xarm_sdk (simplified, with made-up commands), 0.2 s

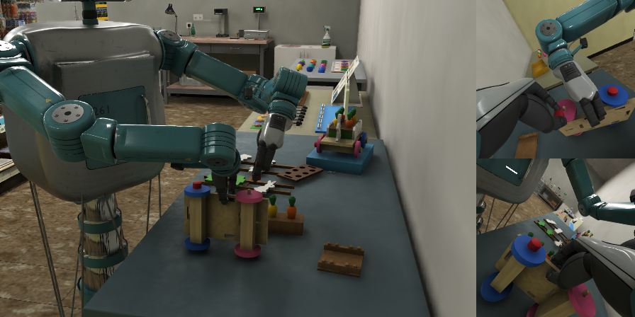R 477 39 975, -13 16 -98, -48 85 20, 5, tips 18 40 122, 24 61 125, 6 59 124. L 531 81 1038, -23 -20 -95, -64 77 -1, 6, tips 15 -32 125, 15 -62 126, 7 -44 67. Base. Camera 1151 -682 1403, -63 71 -32, 75 66 0
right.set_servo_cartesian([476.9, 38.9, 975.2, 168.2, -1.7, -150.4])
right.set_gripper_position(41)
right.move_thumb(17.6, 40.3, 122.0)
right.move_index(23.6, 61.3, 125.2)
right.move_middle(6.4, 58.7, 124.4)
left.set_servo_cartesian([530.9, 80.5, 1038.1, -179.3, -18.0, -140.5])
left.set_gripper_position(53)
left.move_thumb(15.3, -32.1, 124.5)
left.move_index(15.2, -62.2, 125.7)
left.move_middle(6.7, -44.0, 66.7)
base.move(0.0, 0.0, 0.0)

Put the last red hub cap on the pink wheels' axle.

right.set_servo_cartesian([476.9, 38.8, 975.2, 168.1, -1.7, -150.5])
right.set_gripper_position(0)
right.move_thumb(17.9, 47.2, 119.3)
right.move_index(22.8, 56.6, 124.3)
right.move_middle(6.2, 55.1, 122.9)
left.set_servo_cartesian([534.8, 51.3, 1035.1, -179.4, -18.1, -147.1])
left.set_gripper_position(0)
left.move_thumb(16.3, -40.6, 122.0)
left.move_index(16.2, -53.6, 123.2)
left.move_middle(6.7, -44.0, 65.7)
base.move(0.0, 0.1, 0.0)
